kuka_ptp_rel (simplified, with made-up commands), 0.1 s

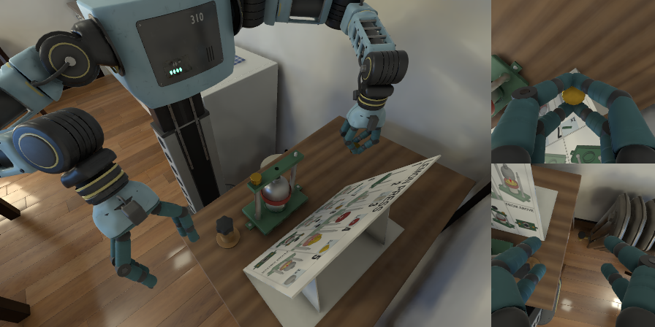R joints 11 76 -10 136 -116 77 -53, 444 -277 260, 49 10 -86, 20 -98 0, 69, tips 19 -43 131, 19 42 131, -19 43 131, -19 -42 131. L joints 79 58 -89 103 -98 83 93, 474 263 167, 1 1 -100, 66 75 1, 0, tips 19 4 129, 19 -5 130, -19 -4 130, -19 5 130. Torso joints 772. Base. Camera 655 -251 620, -56 40 -73, 64 76 -7

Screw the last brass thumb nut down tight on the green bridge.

R: GRIP(69.3)
L: PTP_REL {A1 0.70, A2 -1.27, A3 0.85, A4 2.56, A5 0.60, A6 1.62, A7 7.47}
